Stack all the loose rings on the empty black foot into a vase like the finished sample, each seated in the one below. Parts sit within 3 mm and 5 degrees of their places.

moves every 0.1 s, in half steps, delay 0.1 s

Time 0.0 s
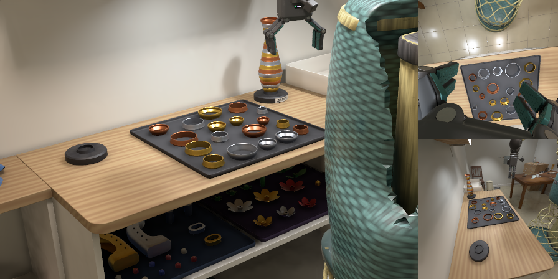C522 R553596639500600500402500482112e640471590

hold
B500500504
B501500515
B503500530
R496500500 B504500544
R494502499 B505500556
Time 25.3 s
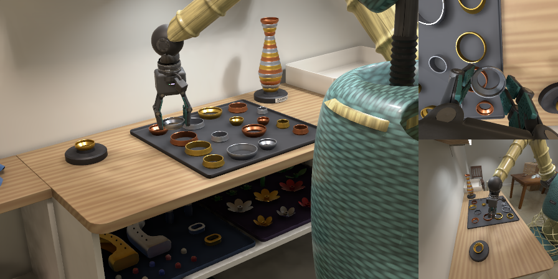C522 R463644651498600509403500476063e561526615

R388494490502482501500e430556503
R387494487501482503500
R388496490501484503500
R387498492501486503500
R385500491501486503500
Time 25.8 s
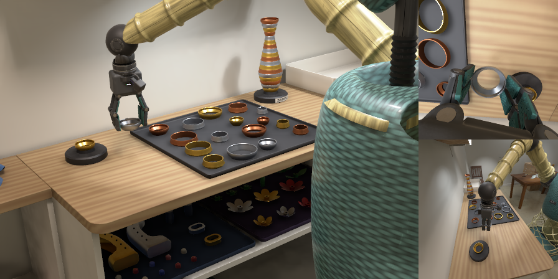C522 R435643649497600508408500462063e545540615

R388502490501488503500
R403504490502490501500
R422508493502494501500
R451514497501496503500
R477520498
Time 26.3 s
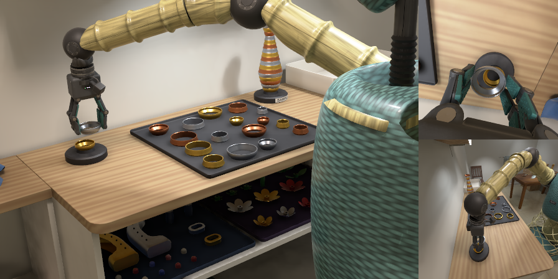C522 R407644647497600508412501453063e522565610

R493514501
hold
hold
hold
hold
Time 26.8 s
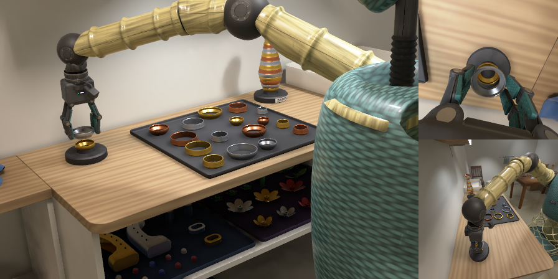C522 R405646647495600508412500452063e522566610

hold
R502512501
R505524504e500510513
R503526503500496500500
R500520500500492500500
R499510497500486500500
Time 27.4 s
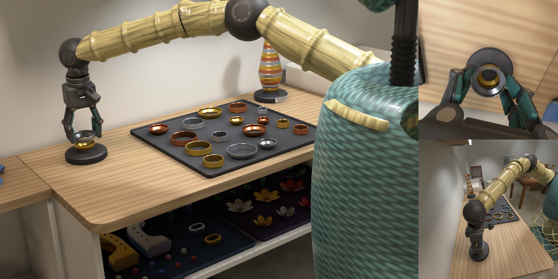C522 R406650647495600508413500451063e522567611

R501506498500480500500
R502504501500478500500
R500504500500482500500
R498504499500490500500
R498504499500496500503
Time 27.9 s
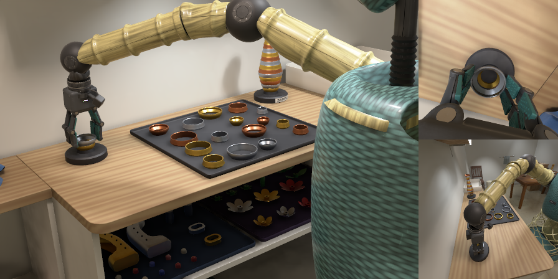C522 R405652647494600507422500437063e522569613

R500500500500498500500
hold
hold
hold
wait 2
R501500498500500500511
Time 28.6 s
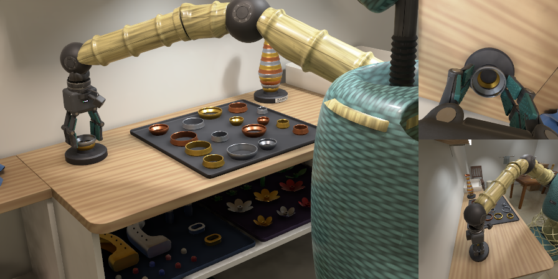C522 R405653647494600507423500436067e522569613

hold
hold
hold
R500492500
R500476500
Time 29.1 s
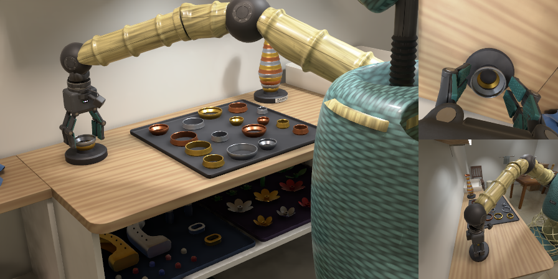C522 R405652647494600507423500436078e523568613

R506462501
R516456503
R540466510500500500503
R569482517
R592492520500502500500e574424534
